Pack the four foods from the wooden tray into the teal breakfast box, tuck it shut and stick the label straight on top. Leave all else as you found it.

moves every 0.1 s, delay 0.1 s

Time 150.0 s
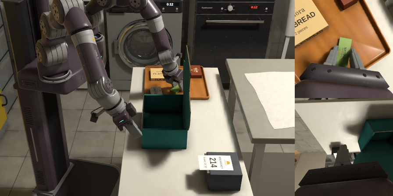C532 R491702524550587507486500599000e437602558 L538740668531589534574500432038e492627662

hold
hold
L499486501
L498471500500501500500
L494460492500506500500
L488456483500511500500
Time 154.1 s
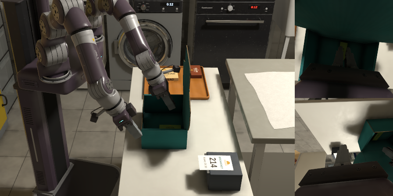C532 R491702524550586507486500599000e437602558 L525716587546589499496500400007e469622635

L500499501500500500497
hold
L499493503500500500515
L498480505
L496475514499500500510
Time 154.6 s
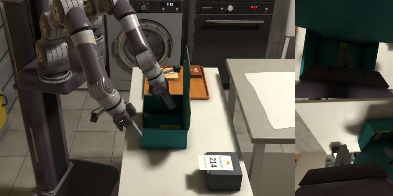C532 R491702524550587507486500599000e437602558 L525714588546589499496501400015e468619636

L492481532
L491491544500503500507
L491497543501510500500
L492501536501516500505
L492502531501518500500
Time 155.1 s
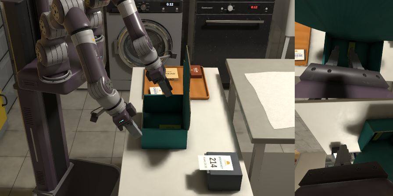C532 R491702524550586507486500599000e437602558 L521707605546589493486500401037e466606649

L492503529501518500506
L492502529500518500500
L492502529500518500505
L491502529500518500500
L491502529500518500505
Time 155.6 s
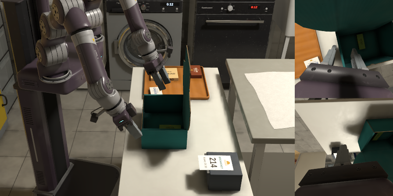C532 R491702524550586507486500599000e437602558 L518709620541589479454500411048e465601662

L491502530501518500500
L492503529501518500506
L492504529500518500500
L492505529500518500504
L492506529501518500500
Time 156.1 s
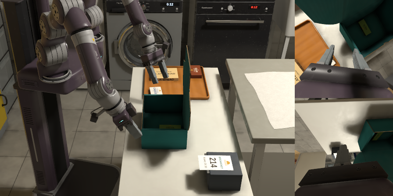C532 R491702524550586507486500599000e437602558 L513711635531589466426500432063e462602676

L492507529501518500504
L493509528500517500500
L494512528500517500500
L495515526501518500500
L496517524501518500500
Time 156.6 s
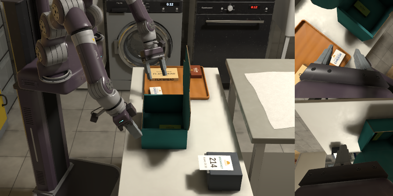C532 R491702524550586507486500599000e437602558 L510716649518589458408500461067e465606685

L497520522501518500500
L497522520501516500503
L498521518500512500500
L498516514500508500500
L499508508
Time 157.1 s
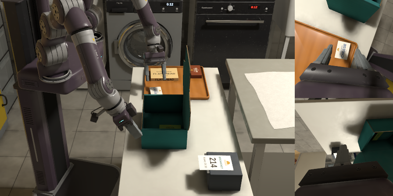C532 R491702524550587507486500599000e437602558 L509727660505589454401500488070e474615690

hold
hold
hold
hold
L500507496
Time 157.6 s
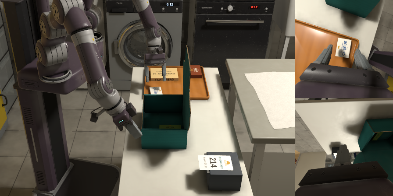C532 R491702524550586507486500599000e437602558 L509728661504589455400500490070e475615690

L500516491
L500520491
L500520495
L499518498
L499514500
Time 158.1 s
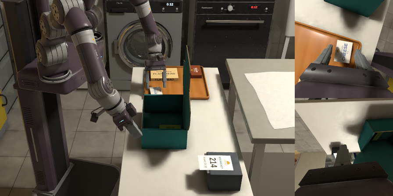C532 R491702524550587507486500599000e437602558 L509737657504589455401499490070e478623688

L499507501
L499502501
hold
L500499501500500500497
L500499501500500500496
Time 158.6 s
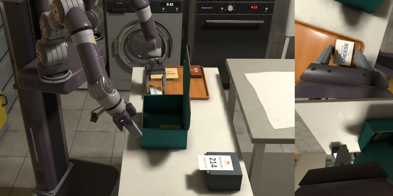C532 R491702524550587507486500599000e437602558 L509740657504589455401500490070e479625687

L499500501500500500497
hold
L499499501500500499497
hold
L499499500500500500497
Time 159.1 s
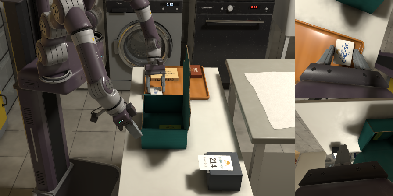C532 R491702524550587507486500599000e437602558 L509740657505589455401501490061e479625688

hold
L499500501500500500497
hold
L500499501500500500497
hold
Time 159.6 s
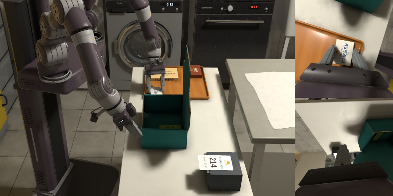C532 R491702524550587507486500599000e437602558 L509740657505589455400500490055e479625687

hold
hold
L499486501
L499472500500498500500
L500466498500492500500
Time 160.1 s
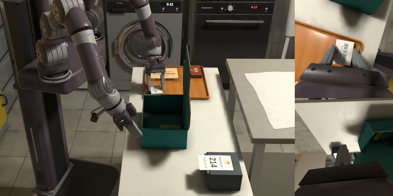C532 R491702524550587507486500599000e437602558 L509735657505589455401500489054e477620688

L500466494499486500500
L501469488499482500500
L501473483499481501500
L501477479500481501500
L502478476500481500500
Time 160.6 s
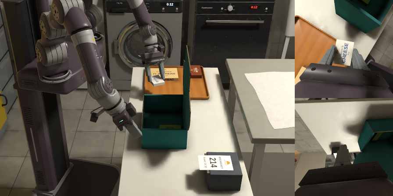C532 R491702524550587507486500599000e437602558 L510719650519589459409500458054e466608684

L502481474499481500500
L504484473499481500500
L506488473499481500500
L508491472499481500500
L509494472499481500500
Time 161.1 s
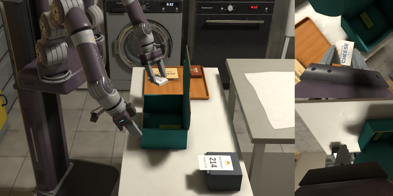C532 R491702524550587507486500599000e437602558 L513712635533589468430500428054e462603674

L511496472500481500500
L512498472500481500500
L512500472499481500500
L513501472499481500500
L513501473499481500500
